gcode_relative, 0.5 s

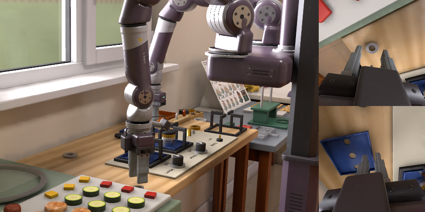R 472 -129 48, 0 0 -100, -100 -1 0, 17. L 217 409 47, -1 -1 -100, 81 -59 0, 45. Base. Camera -432 1540 514, 45 -87 -21, -88 -47 3

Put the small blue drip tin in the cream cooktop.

T1 G91 G1 X-0.1 Y0.1 Z-15.4
T2 G91 G1 X0.0 Y-0.9 Z0.3
